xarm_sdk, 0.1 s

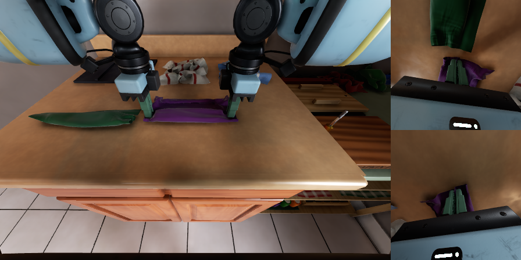R 521 -101 914, -1 1 -100, -100 2 1, 4. L 520 134 914, -2 2 -100, 100 -4 -3, 2. Base. Head 0 49. Camera 234 0 1159, 66 0 -75, 0 -100 0
right.set_servo_cartesian([520.9, -101.4, 914.4, 179.7, 0.6, -91.3])
right.set_gripper_position(33)
left.set_servo_cartesian([519.6, 133.6, 914.0, -178.5, -1.3, 88.0])
left.set_gripper_position(16)
base.move(0.0, 0.0, 0.0)
head.move(0.0, 48.6)

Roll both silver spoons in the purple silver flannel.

right.set_servo_cartesian([522.0, -102.3, 911.4, 179.7, 0.3, -91.3])
right.set_gripper_position(51)
left.set_servo_cartesian([522.7, 133.6, 911.0, -178.0, -1.3, 87.9])
left.set_gripper_position(108)
base.move(0.0, -0.1, 0.0)
head.move(0.2, 48.6)
